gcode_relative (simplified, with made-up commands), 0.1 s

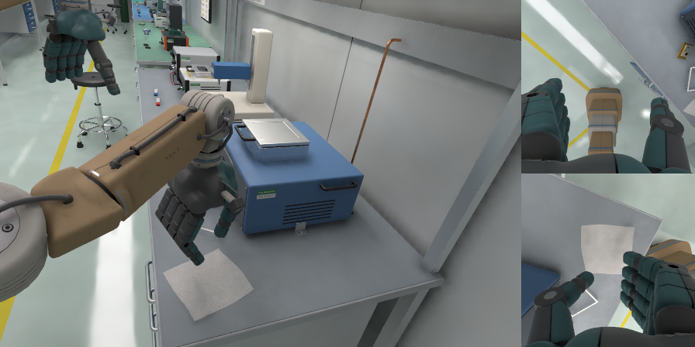R 457 -586 925, 0 -1 -100, -90 44 0, 52, tips 0 -41 180, 43 37 183, 14 37 183, -14 37 183, -43 37 183. L 645 -63 1102, 0 0 -100, 0 -100 0, 156, tips 0 97 180, 43 -93 183, 14 -93 183, -14 -93 183, -43 -93 183. Camera 39 -860 1388, 80 31 -52, 43 -90 11

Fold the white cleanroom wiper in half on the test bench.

T1 G91 G1 X0.0 Y-1.7 Z-4.4 A0.0 B0.0 C0.0 S52.5
